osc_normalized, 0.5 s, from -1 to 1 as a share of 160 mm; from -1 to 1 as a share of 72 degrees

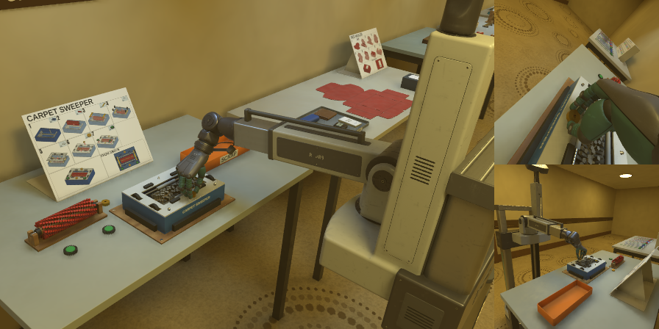R 625 140 83, 1 -1 -100, 1 100 -1, 20, tips 14 30 121, 24 64 122, 6 65 122, -8 28 65, -17 31 57. Base. Camera -285 1101 912, 52 -71 -48, -78 -62 8

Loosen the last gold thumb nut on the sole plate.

[0.002, 0.000, 0.009, -0.002, 0.001, 0.207, 0.49, -0.011, -0.104, 0.035, 0.009, 0.061, 0.013, 0.000, 0.064, 0.019, 0.001, 0.001, 0.002, 0.000, 0.000, 0.000, 0.000, 0.000, 0.000]
